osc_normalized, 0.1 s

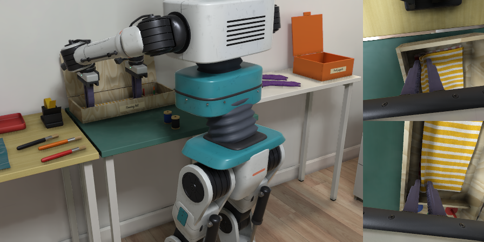R 566 -31 39, 5 -1 -100, 98 -18 5, 16. L 602 179 40, 5 -1 -100, 98 -17 6, 16. Base. Camera -813 889 580, 71 -60 -36, -65 -76 -2

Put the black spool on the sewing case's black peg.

[0.002, -0.002, 0.005, 0.000, 0.000, 0.000, 0.74, -0.001, -0.002, 0.002, 0.000, 0.000, 0.000, 0.75, 0.000, 0.000, 0.000]
